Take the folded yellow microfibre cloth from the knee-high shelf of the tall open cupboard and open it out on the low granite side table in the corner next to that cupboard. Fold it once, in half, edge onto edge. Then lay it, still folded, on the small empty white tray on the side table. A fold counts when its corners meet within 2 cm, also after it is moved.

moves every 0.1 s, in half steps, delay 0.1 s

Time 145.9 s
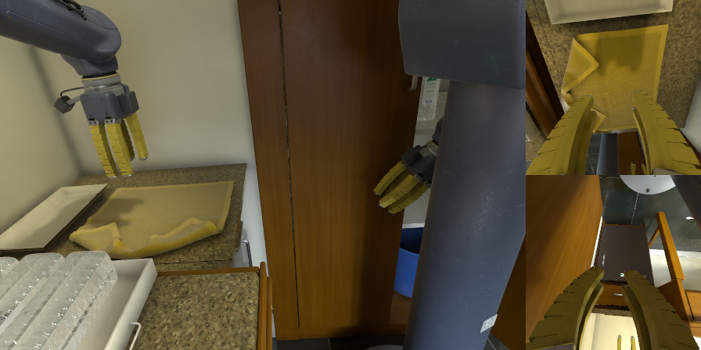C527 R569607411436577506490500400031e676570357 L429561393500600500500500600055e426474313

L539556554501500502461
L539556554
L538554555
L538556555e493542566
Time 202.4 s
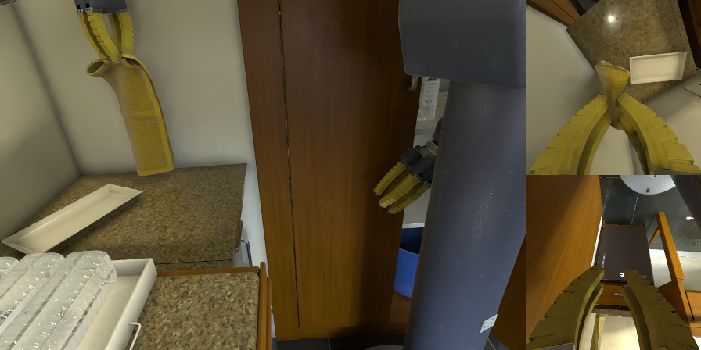C527 R569607411436577506490500400031e676570357 L416510434501600499454500411003e420474352

hold
hold
hold
hold
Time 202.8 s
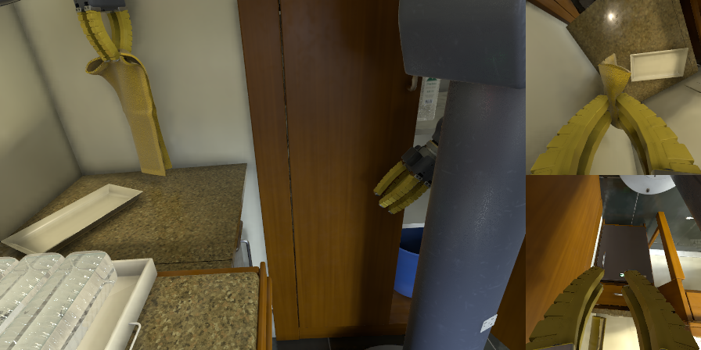C527 R569607411436577506490500400031e676570358 L416510435500600500454500411003e420474352

hold
hold
hold
hold
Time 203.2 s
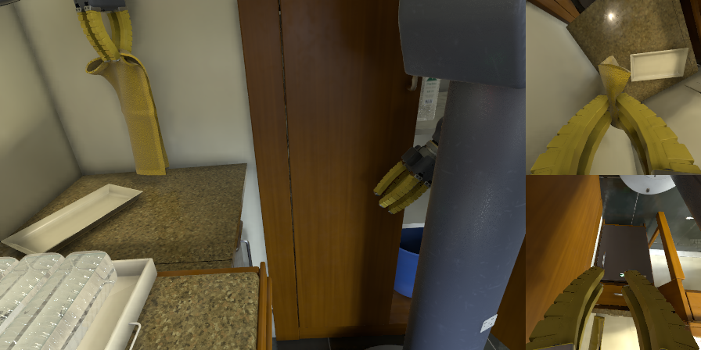C527 R569607411436577506490500400031e676570358 L416510435500600500454500411003e420474352

hold
hold
hold
hold
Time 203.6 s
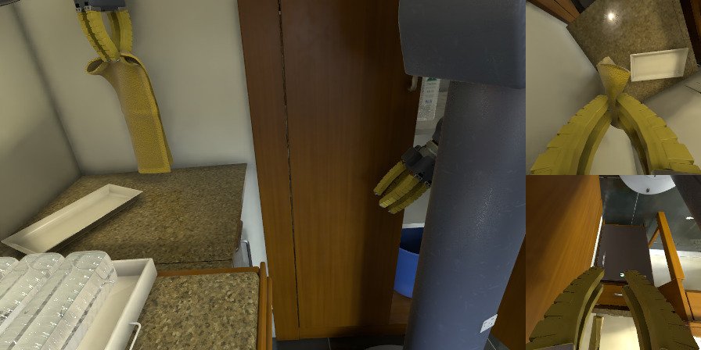C527 R569607411436577506490500400031e676570358 L416510435500600500454500411003e420474352

hold
hold
hold
hold
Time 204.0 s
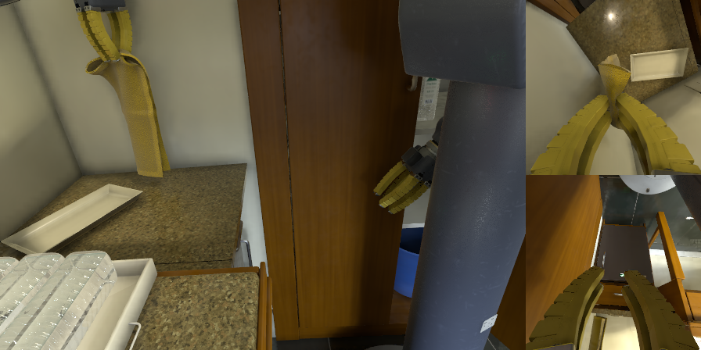C527 R569607411436577506490500400031e676570358 L416510435500600500454500411003e420474352

hold
hold
hold
hold
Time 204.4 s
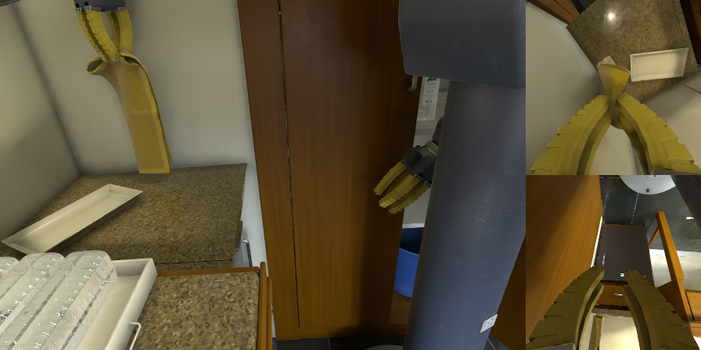C527 R569607411436577506490500400031e676570358 L416510435500600500454500411003e420474352

hold
hold
hold
L491516486
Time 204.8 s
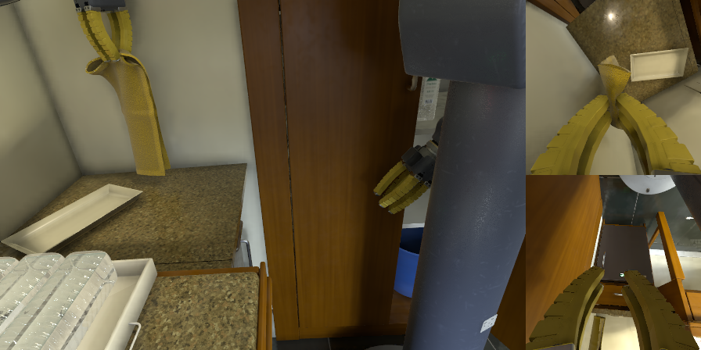C527 R569607411436577506490500400031e676570358 L416510435500600500454500411003e420474352

L484534472
L478550459
L476552455
L476554453
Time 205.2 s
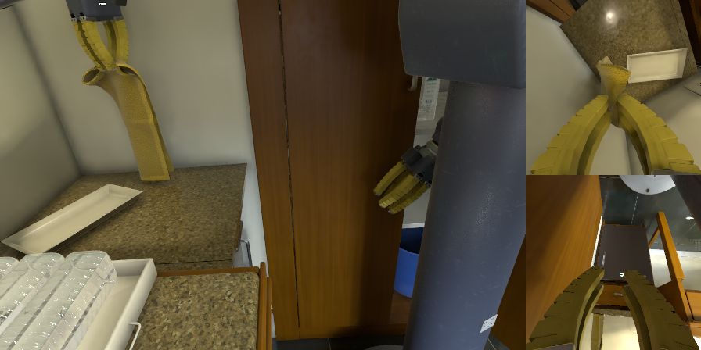C527 R569607411436576506490500400031e676570358 L413517429500600500454500411003e421477344

L475556451
L475556451
L474554448502502499500
L473554444
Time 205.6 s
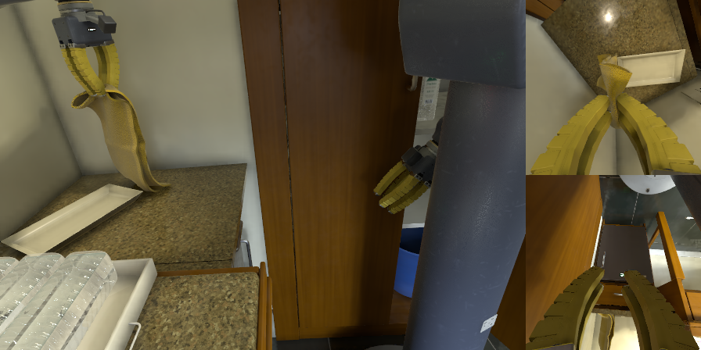C527 R569607411436576506490500400031e676570358 L408529419500600500453500412003e422478333

L471556440502500499500
L473556438504500499500
L472556436
L472556436504500499500
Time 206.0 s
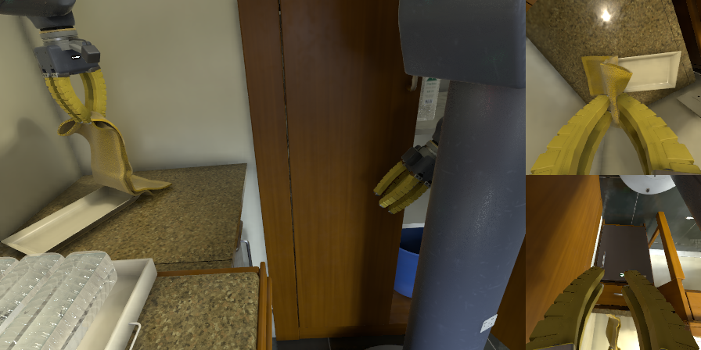C527 R569607411436576506490500400031e676570358 L402541406501600502453502412003e424476321

L473558438
L472558436502500499500
L472558436502500499500
L470556436504500499500
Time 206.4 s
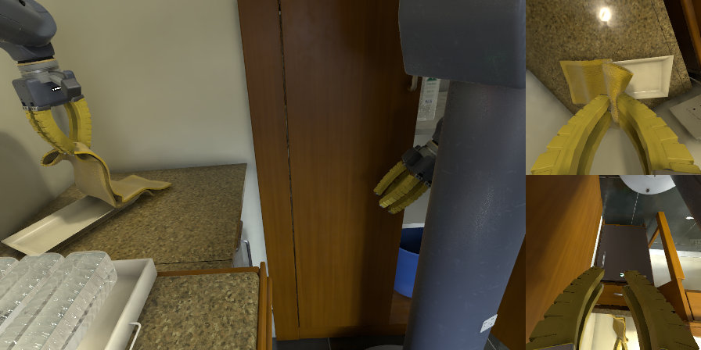C527 R569607411436576506490500400031e676570358 L396553393502600503453504412003e426472313

L470556436
L473554438504502499500
L474554441504500499500
L473550444
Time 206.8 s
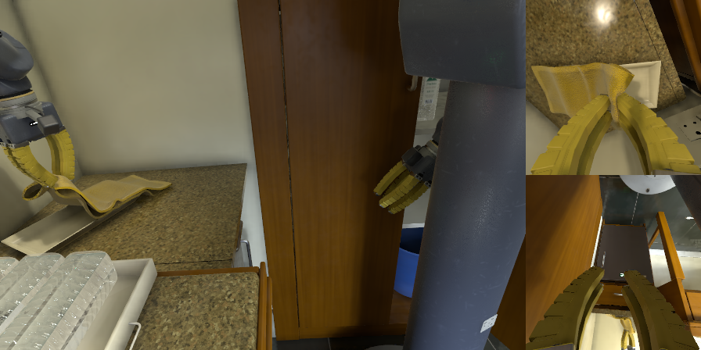C527 R569607411436576506490500400031e676570358 L391564380503600506453506412003e428470308

L473546450502500499500
L474542454504500499500
L476538455504500499500
L477538457
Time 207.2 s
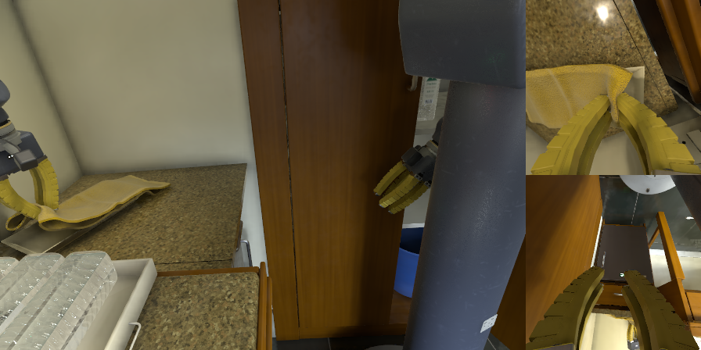C527 R569607411436576506490500400031e676570358 L385574370504600508454509412003e428470307

L478536459502502499500
L481530464
L486522471
L491512486500500500500
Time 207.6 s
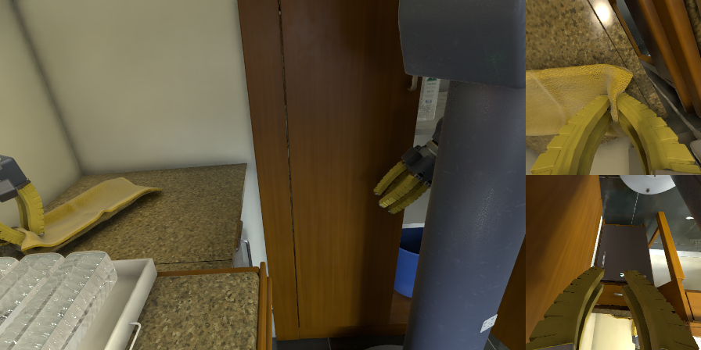C527 R569607411436576506490500400031e676570358 L381580362505599509453510412003e428471308

L496506495
hold
hold
hold
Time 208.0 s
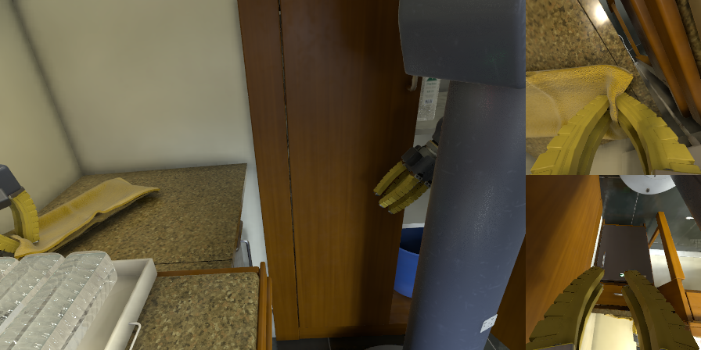C527 R569607411436576506490500400031e676570358 L380582360505599509453510412003e428471308

hold
hold
hold
L500500500500500500520
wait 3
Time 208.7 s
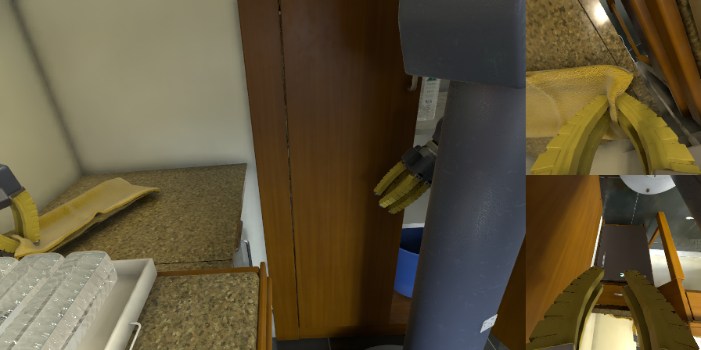C527 R569607411436577506490500400031e676570358 L380582360505599509454510412014e428471308

hold
hold
L500500500500500500519
hold
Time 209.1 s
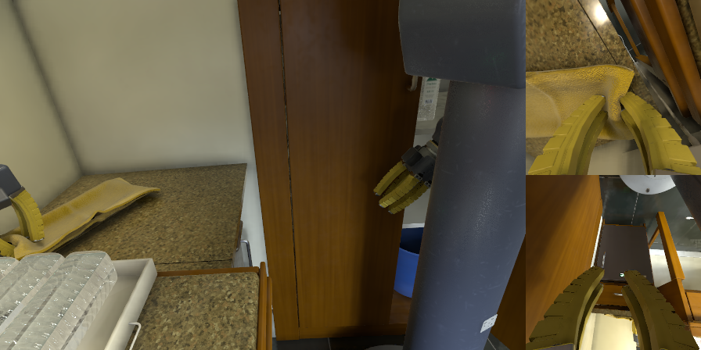C527 R569607411436577506490500400031e676570358 L380582360505599509453510412026e428471308

hold
hold
L499496498
L498480494
